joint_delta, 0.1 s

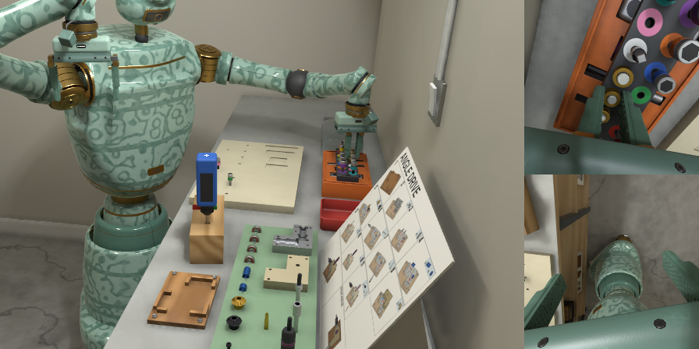R joints 154 64 -99 112 -118 152 -157, 378 -316 312, 1 0 -100, -53 -84 0, 110. L joints 89 42 -58 68 120 -134 30, 620 363 74, 0 0 -100, -64 -77 0, 18. Torso joints 223. Base. Camera 1426 -858 631, -63 66 -40, 71 70 4

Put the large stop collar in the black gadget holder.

L500500499501500501501515 B500500500
